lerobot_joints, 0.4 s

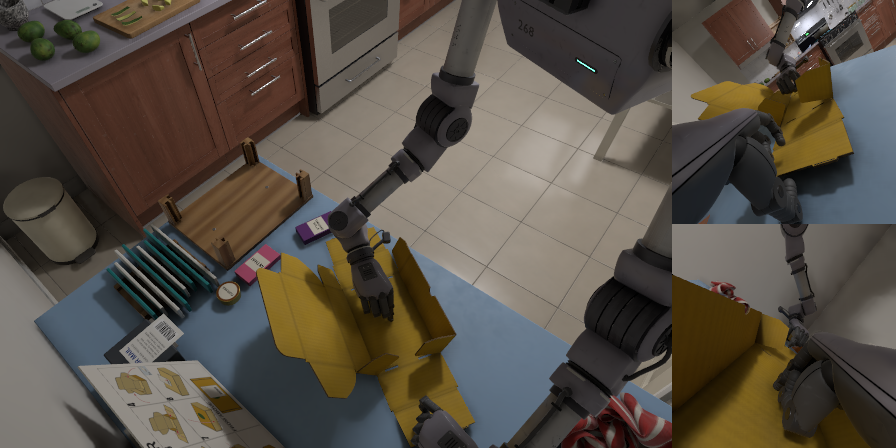R joints 8 -6 55 68 -71 -112, 359 9 11, 6 52 -85, 10 85 52, 0, tips 21 44 80, 21 50 125, 5 43 74, -11 40 66, -27 37 60. L joints 18 18 43 78 -78 -115, 409 262 15, 7 -34 -94, -18 92 -35, 29, tips 15 -16 108, 24 -77 109, 5 -44 74, -11 -40 66, -27 -38 59. Torso joints 736. Base. Camera 634 423 963, -24 -58 -78, -89 44 -6
{"right_j1.pos": 7.8, "right_j2.pos": -6.3, "right_j3.pos": 54.8, "right_j4.pos": 67.9, "right_j5.pos": -71.3, "right_j6.pos": -112.4, "right_grip.pos": 0, "right_thumb_x.pos": 20.9, "right_thumb_y.pos": 44.3, "right_thumb_z.pos": 80.4, "right_index_x.pos": 20.6, "right_index_y.pos": 50.0, "right_index_z.pos": 125.4, "right_middle_x.pos": 5.0, "right_middle_y.pos": 43.3, "right_middle_z.pos": 74.0, "right_ring_x.pos": -11.3, "right_ring_y.pos": 40.2, "right_ring_z.pos": 66.3, "right_little_x.pos": -27.0, "right_little_y.pos": 37.3, "right_little_z.pos": 59.9, "left_j1.pos": 18.2, "left_j2.pos": 17.7, "left_j3.pos": 42.6, "left_j4.pos": 77.8, "left_j5.pos": -78.4, "left_j6.pos": -115.0, "left_grip.pos": 30, "left_thumb_x.pos": 15.4, "left_thumb_y.pos": -16.3, "left_thumb_z.pos": 108.1, "left_index_x.pos": 23.7, "left_index_y.pos": -77.1, "left_index_z.pos": 109.5, "left_middle_x.pos": 5.0, "left_middle_y.pos": -43.6, "left_middle_z.pos": 74.4, "left_ring_x.pos": -11.3, "left_ring_y.pos": -40.2, "left_ring_z.pos": 66.2, "left_little_x.pos": -27.1, "left_little_y.pos": -37.7, "left_little_z.pos": 59.2, "t1.pos": 736.0, "forward.pos": 0.0, "left.pos": 0.0, "turn_left.pos": 0.0}

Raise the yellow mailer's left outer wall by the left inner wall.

{"right_j1.pos": 8.3, "right_j2.pos": -6.7, "right_j3.pos": 52.3, "right_j4.pos": 67.6, "right_j5.pos": -70.0, "right_j6.pos": -114.0, "right_grip.pos": 0, "right_thumb_x.pos": 21.0, "right_thumb_y.pos": 43.7, "right_thumb_z.pos": 80.2, "right_index_x.pos": 20.7, "right_index_y.pos": 55.7, "right_index_z.pos": 126.6, "right_middle_x.pos": 5.0, "right_middle_y.pos": 43.5, "right_middle_z.pos": 74.5, "right_ring_x.pos": -11.1, "right_ring_y.pos": 39.8, "right_ring_z.pos": 66.4, "right_little_x.pos": -27.0, "right_little_y.pos": 37.7, "right_little_z.pos": 60.0, "left_j1.pos": 15.2, "left_j2.pos": 17.6, "left_j3.pos": 47.0, "left_j4.pos": 81.2, "left_j5.pos": -77.7, "left_j6.pos": -113.0, "left_grip.pos": 30, "left_thumb_x.pos": 15.6, "left_thumb_y.pos": -16.5, "left_thumb_z.pos": 107.8, "left_index_x.pos": 23.7, "left_index_y.pos": -77.1, "left_index_z.pos": 109.4, "left_middle_x.pos": 5.0, "left_middle_y.pos": -43.6, "left_middle_z.pos": 74.5, "left_ring_x.pos": -11.4, "left_ring_y.pos": -40.2, "left_ring_z.pos": 66.0, "left_little_x.pos": -27.3, "left_little_y.pos": -37.7, "left_little_z.pos": 58.7, "t1.pos": 735.1, "forward.pos": 0.1, "left.pos": 0.0, "turn_left.pos": 0.0}
